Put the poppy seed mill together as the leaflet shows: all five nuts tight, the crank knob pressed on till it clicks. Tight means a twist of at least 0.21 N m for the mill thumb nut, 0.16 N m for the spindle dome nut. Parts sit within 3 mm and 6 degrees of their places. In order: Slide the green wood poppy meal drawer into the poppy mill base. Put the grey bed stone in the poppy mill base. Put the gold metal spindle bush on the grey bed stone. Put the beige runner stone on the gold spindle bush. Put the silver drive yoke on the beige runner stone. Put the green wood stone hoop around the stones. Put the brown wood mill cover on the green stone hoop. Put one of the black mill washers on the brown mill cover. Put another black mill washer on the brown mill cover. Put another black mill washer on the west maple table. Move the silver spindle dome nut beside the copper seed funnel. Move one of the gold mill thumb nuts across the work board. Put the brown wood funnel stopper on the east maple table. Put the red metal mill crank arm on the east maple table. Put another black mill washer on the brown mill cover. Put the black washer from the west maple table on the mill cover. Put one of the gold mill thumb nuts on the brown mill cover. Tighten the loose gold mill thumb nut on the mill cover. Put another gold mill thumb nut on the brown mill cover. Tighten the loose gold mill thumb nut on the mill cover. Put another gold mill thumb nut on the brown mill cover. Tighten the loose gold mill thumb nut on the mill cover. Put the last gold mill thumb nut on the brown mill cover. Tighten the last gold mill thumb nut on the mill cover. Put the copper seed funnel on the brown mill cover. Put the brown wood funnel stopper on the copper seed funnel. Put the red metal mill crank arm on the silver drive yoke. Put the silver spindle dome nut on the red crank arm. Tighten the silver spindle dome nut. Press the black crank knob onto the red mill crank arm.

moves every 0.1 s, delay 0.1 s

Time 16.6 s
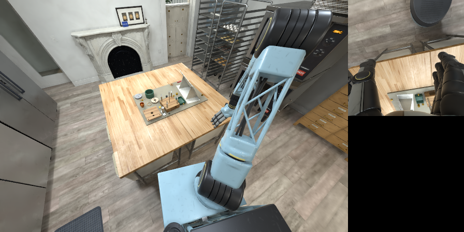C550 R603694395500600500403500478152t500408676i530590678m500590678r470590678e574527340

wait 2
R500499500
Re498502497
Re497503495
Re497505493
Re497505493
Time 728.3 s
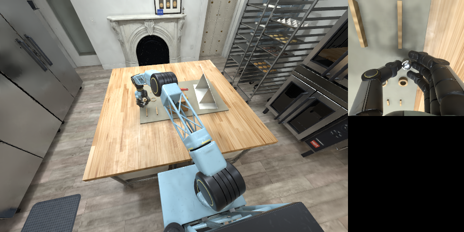C550 R425706461500600500402500479023t500479674i530514676m500525679r470514676e486590378

R542466501500482500500t500505499
R542466501499482500500t500505499i500500501
R543466502499482500500t500504499m500492498
R542466502499482500500t500503499i500501501m500493498r500501501
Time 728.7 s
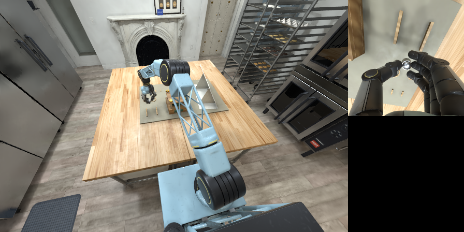C550 R442693462500600500411500455023t500478675i530514676m500524679r470514676e500574377

R543466501500482500500t500502499r500502501
R543467501500482500500t500501500i500502500m500494498r500502501
R542467502499482500500t500501500m500495498
R542466502499482499500t500501500i500502501m500495499r500502501
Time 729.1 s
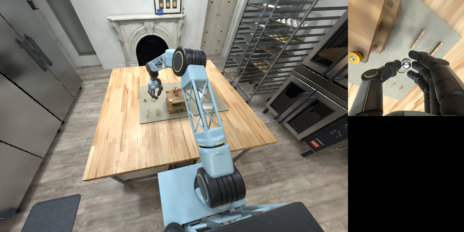C550 R460678462499600501426500432024t500477676i530515677m500524678r470515677e515561375

R542467501499482499500
R543467501500482500500r500501500
R543466502500482500500m500496499
R543466501499482500500t500501500r500501500
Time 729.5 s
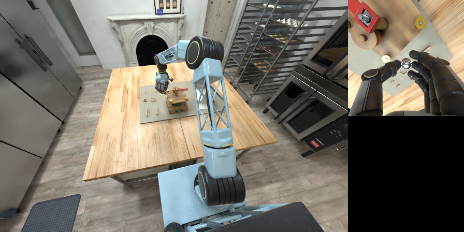C550 R478664463500600501447501415024t500476676i530517678m500523679r470516678e529551371

R542467501499482500500i500501500m500497499
R542468501499482500500e524485488
R542472501500483500500e523487489
R539479501500484499500t500501499
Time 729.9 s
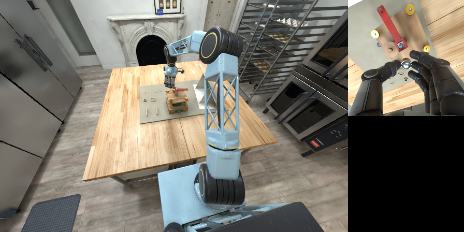C550 R496651463499600500472500404025t500475676i530517678m500523679r470517678e541544366

R527495501500489499500
R514509501499494500500
R504512500t500503499i500499500m500496499
Rt500505498i500498499m500495498r500499499
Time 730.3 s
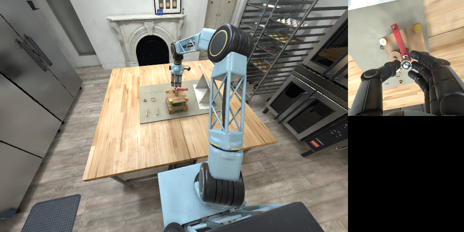C550 R506650464500600500486499401025t500475676i530517678m500523679r470517678e549542364

Rt500506498m500494498r500498499
hold
Rt500506499i500498500
Rt500507498m500493498r500499500
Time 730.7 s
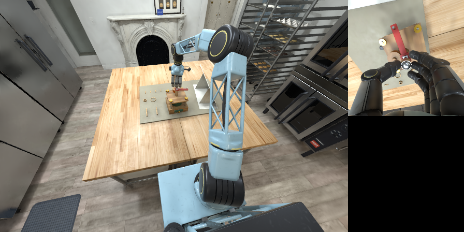C550 R506650464500600500486499401024t500476675i530516677m500523678r470516677e549542364

hold
Rt500505499m500494498
Rt500503499i500501500
Rt500502499m500495498r500501500
R499500500t500501500i500502501m500495499r500502501
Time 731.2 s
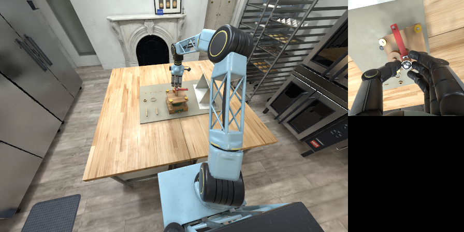C550 R506650464500600500486499401024t500477676i530514677m500524678r470515677e549542364

R498505501t500501500i500502500m500496499
R497510501i500501500m500494498
R498511500m500495499
R499508500m500496499
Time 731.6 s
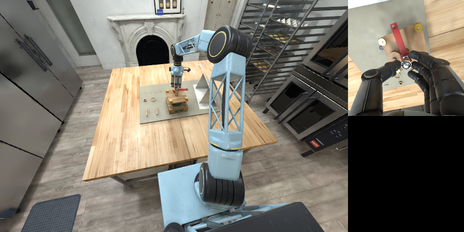C550 R505652464500600499486499401024t500476676i530516678m500523678r470517678e548543365

R500507499
R500507500
hold
Rm500498500
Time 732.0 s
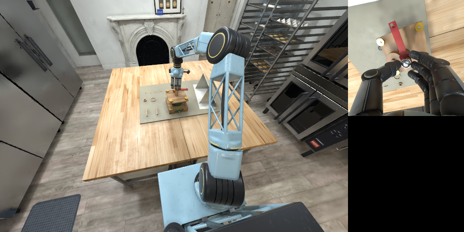C550 R505656464500600499485499401023t500476676i530516678m500522678r470517678e548544366

hold
hold
Ri500501500
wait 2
Rt500501500m500499500
Rt500499500i500499500m500499500
Ri500501500m500501500
Rr500501500
Rt500498500m500501500r500502500
Ri500502500m500502500r500503500
Rt500495500i500505500m500505500r500506500
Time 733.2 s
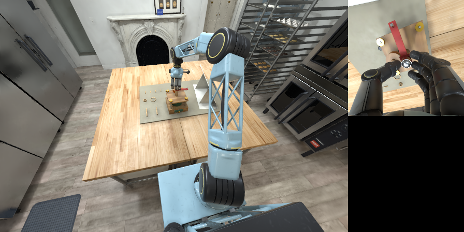C550 R505656464500600500486499401026t500475676i530518678m500524679r470517678e548545366

Rt500494500i500510500m500506499r500510500
Rm500503499
hold
Rt500499500
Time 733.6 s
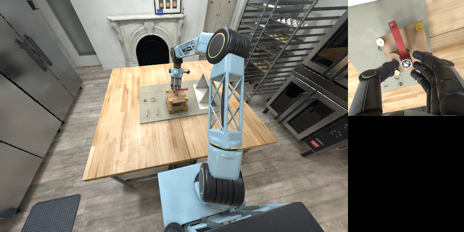C550 R505656464500600500486500401036t500470676i530526678m500529678r470526678e548545366

hold
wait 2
R500501500
R501503499
R501504499
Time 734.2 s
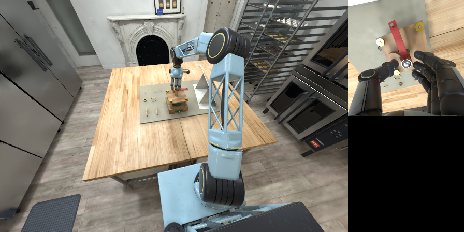C550 R505656464500600500486500401037t500469676i530528678m500529678r470528678e548545366

hold
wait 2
Rt500504499i500497500m500497500r500497500
Rt500506499i500496500m500495500r500495500
R500500500501501500500t500506500
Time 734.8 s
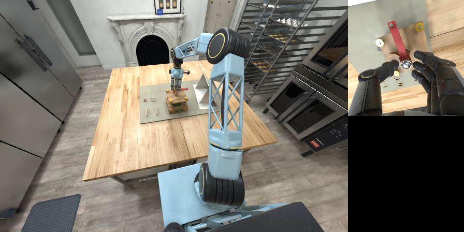C550 R505657464500600500486499401034t500470676i530527678m500527678r470527678e549545366

Ri500496500m500495500r500496500
R500500500500502500500t500504500i500496500m500495500r500496500
R500500500500503500500t500501500i500501500m500500501r500501500
R500500500500507500500t500504499i500499500m500499500r500499500
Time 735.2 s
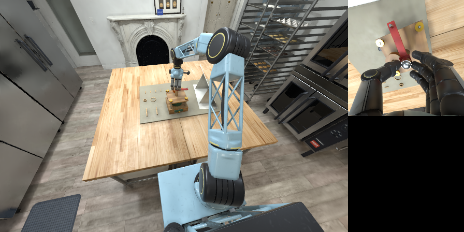C550 R505657464500600500483500401024t500476676i530522678m500523678r470522678e548544366

R500499500500513500500t500507497i500498499m500496498r500497499
R500500500500520500500t500511496i500495498m500494497r500495498
R500500500500526500500i500496499
R500499499499535500500i500497499m500493498r500497499
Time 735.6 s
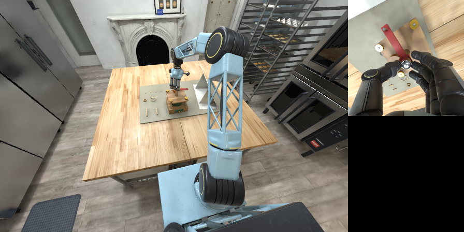C550 R505657464500600500461500408022t500478675i530520676m500523678r470519677e546544365

R500499499499542500500i500498500m500492498
R499499499500546500500
R499499498500546500500r500499500
R499499498500546500500
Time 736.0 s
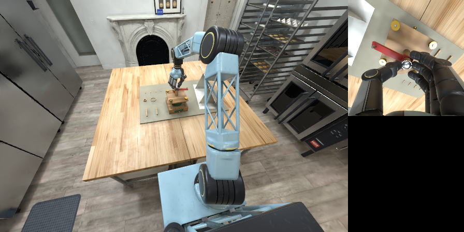C550 R506657464500600500415500447022t500478675i530517676m500523678r470517676e541542364

R498499499499546499500
R498499499499547499500t500509497
R498499499500546500500m500492498
R498499498500546500500
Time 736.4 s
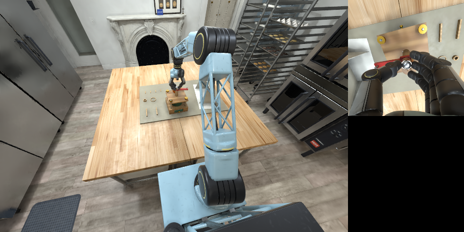C550 R506657464500600500401500513022t500478675i530517676m500523678r470516676e534541363

R497499499500546500500
R497499500500546500500r500499500
R497499499500546500500
R497499499500546500500
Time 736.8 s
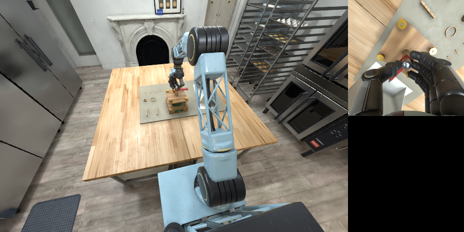C550 R506657464500600500431500572021t500478675i530517676m500523678r470516676e527540361

R497499500500546500500
R497499500500546500500t500509497
R497499500500546500500
R496499500500546500500r500501500
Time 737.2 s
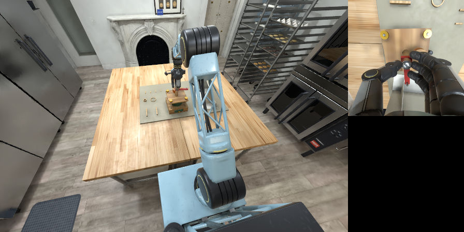C550 R506657463500600500491500600021t500478675i530517676m500523678r470515676e520540360

R497500501500547500500
R497500501500547500500t500507498
R498500501500546500500
R498500501500546500500
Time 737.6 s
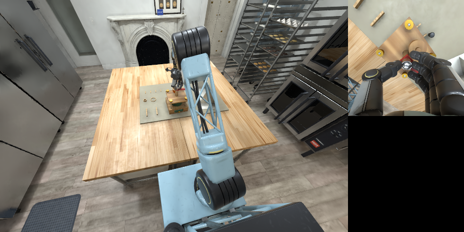C550 R505657463500600500557500582022t500479675i530517676m500523678r470516676e513541359

R498500501500546500500e479506498
R498500501500546500500m500491497
R498500501500546500500t500506498
R499500500500546500500t500505499r500500501
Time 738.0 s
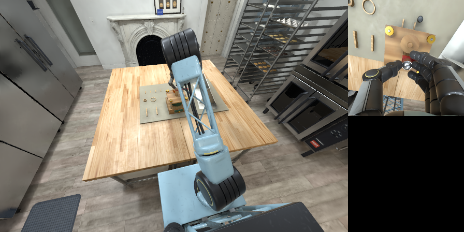C550 R505657464500600500596500529022t500480675i530517676m500524678r470516676e505543358

R499500500500546500500t500504499
R499500500500546500500i500501501
R499500500499546500500t500503499m500492498r500501500
R499500499499544500500t500502499m500493498
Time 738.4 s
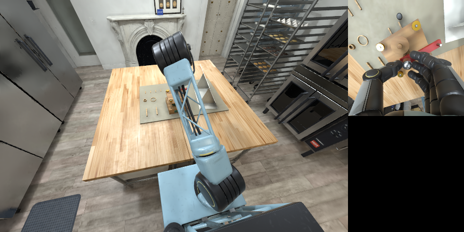C550 R505657464500600500592500462022t500479675i530518677m500524678r470517677e498546357

R499500499500538500500t500501499i500501500r500502500
R499500499500529500500
R499500500500516500500m500492498
Rt500504499m500491498r500499500
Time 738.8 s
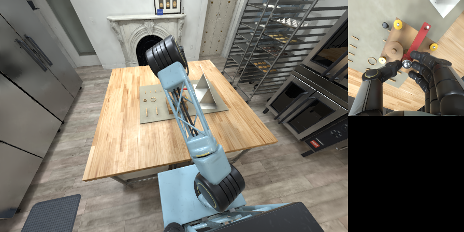C550 R505657464500600500562500422023t500478675i530519677m500524678r470518677e493549357

Rt500507498i500498500m500490497r500498500
hold
Rt500504499i500499500m500493498
R499500500500498500500t500501500i500501500m500498500r500501500
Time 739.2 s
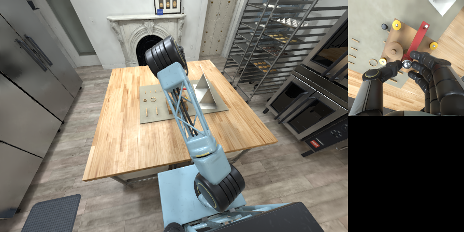C550 R505657464500600500561500421022t500479675i530517677m500524678r470517677e492549356

R499500499500497500500t500499500i500502500m500501500r500502500
R499500499500494500500t500498500i500502500
R500501500500490500500t500498500i500502500r500502500
R501500500500485500500t500498500i500503500m500501500r500502500
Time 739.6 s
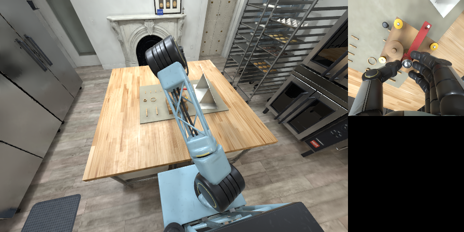C550 R505657464500600500566500425025t500478675i530519677m500526679r470518677e493549356

R501500500500478500500t500496500i500505500m500503500r500505500
R500499500500466500500t500493500i500507500m500505499r500508500
R501499500500457500500i500506501m500503499r500507501
R501499500500454500500i500504501m500501499r500505501
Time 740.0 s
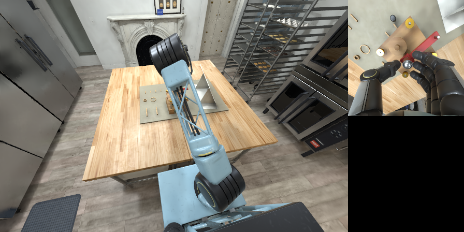C550 R505657464500600500590500457033t500473676i530525677m500529678r470524677e496547357

R501500499500454500500m500499500r500503501e514493501
R500500500500453501500t500499500
R500500500500453501500i500501500
R501500500500453500500
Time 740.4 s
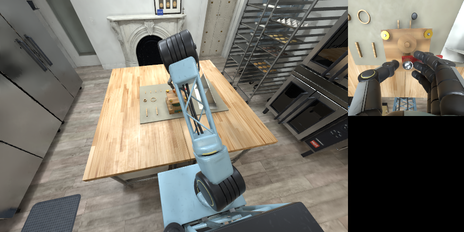C550 R505658464500600500597500525036t500470676i530528678m500529678r470528678e503544358

R500499499500453500500t500499500
R500499499500454500500
R501499500500454501500
R501500500500453501500
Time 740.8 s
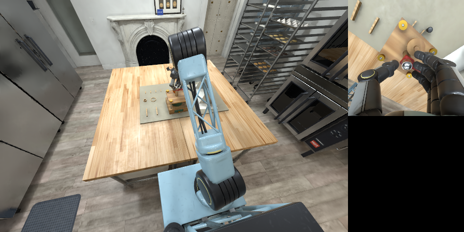C550 R505658463501600500559500581036t500469676i530528678m500529678r470528678e510542358

R501500500500453500500
R500500500500453500500
R500500500500454500500
R501500500500454501500
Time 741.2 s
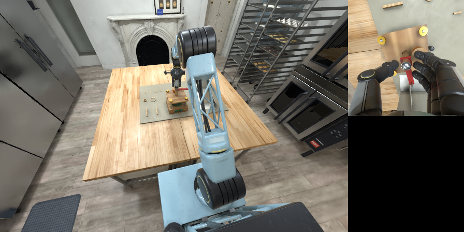C550 R505658464500600500492500600036t500469676i530528678m500529678r470528678e518541360

R501499500500453501500
R501499500500453500500
R500500500500453500500
R500500500500454500500
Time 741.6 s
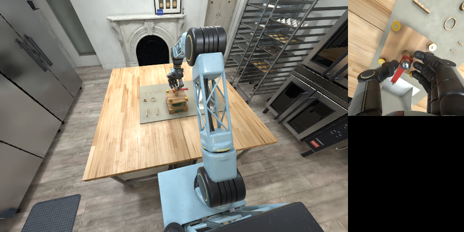C550 R505658464500600500430500572036t500469676i530528678m500529678r470528678e525540361

R501500500500454500500
R501500500500453501500
R500500500500453501500
R501500501500454500500
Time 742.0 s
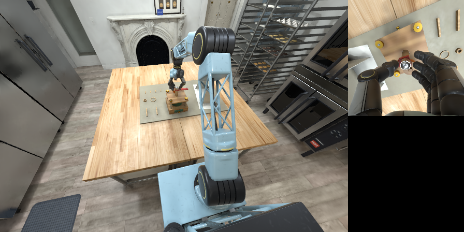C550 R506658464500600500401500510036t500469676i530528678m500529678r470528678e533541363

R500500500501454500500
R500500500500453500500e513502502
R500500500500453500500
R500500500500453500500
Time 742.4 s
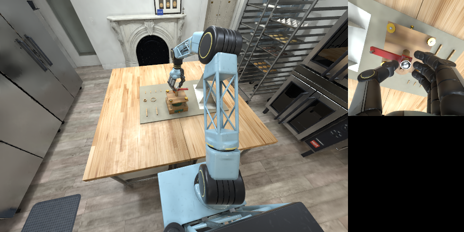C550 R505658464500600500417500444036t500469676i530528678m500529678r470528678e539542364

R500500500500453500500
R501499500500457501500
R500500500500463501500
R500500500500473500500
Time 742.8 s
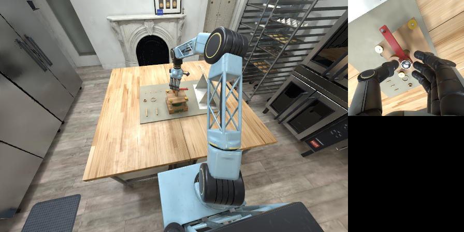C550 R505657464500600500468500405036t500469676i530528678m500529678r470528678e546544366

R500500500500487500500
R500500500
hold
hold
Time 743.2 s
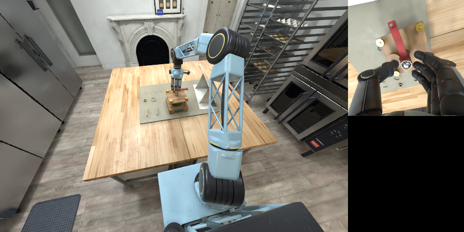C550 R505658464500600500486500401036t500469676i530528678m500529678r470528678e548545366

Rt500502500i500497500m500497500r500497500
Rt500504500i500495500m500495500r500495500
Rt500504500m500495500r500495500
R500500500500501500500t500504500i500495500m500495500r500495500
R500499500500502500500t500504500i500496500m500495500r500496500
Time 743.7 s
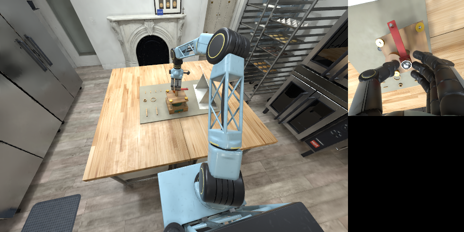C550 R505658464500600500485500401030t500472676i530524678m500525678r470524678e548545366

R500499500500504500500t500504500m500499500
R500500500500508500500t500501500i500500499r500499500
R500500500500513500500t500503499i500499499m500497499r500499499
R500500500500519500500t500506498i500497499m500495498r500497499
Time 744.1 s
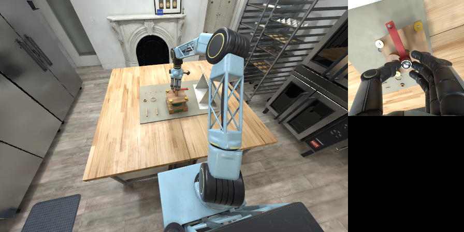C550 R505658464500600500479500402025t500475676i530521678m500524679r470521678e548545366

R500500500500526500500t500508497i500496499m500493498r500496499
R500500499500535500500t500509497r500496499
R500500499500542500500t500509497i500496499m500492498r500496499
R499500499500545500500t500509497m500491498
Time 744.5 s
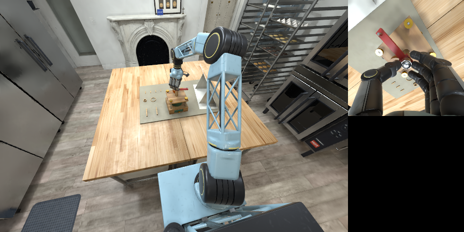C550 R505658464500600500444500417023t500477675i530518676m500523678r470517677e544543365

R499500499500546500500
R499500499499546500500t500509497
R499500499499546500500
R499500499500546499500
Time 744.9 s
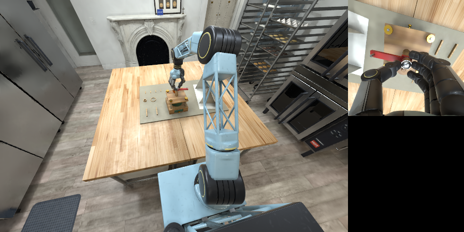C550 R506658464500600500405500470023t500477675i530515676m500523678r470515676e537542364

R498500498500546499500
R498500499500546500500
R498500499500546500500
R498500499500546500500
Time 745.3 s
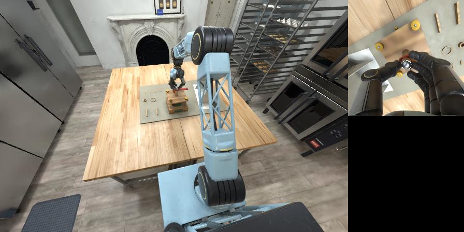C550 R506658464500600500407500537023t500477675i530515676m500523678r470515676e530541362

R497500499500546500500
R497500499500546500500
R497500500499546500500
R497500500499546500500t500508497
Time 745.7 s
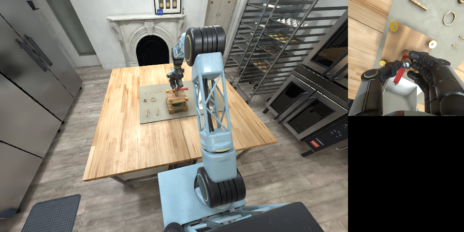C550 R506658464500600500451500587023t500477675i530515676m500523679r470515676e523540360

R497500500500546500500
R497500500500546500500
R497500500500546500500t500508498
R498500501500546500500
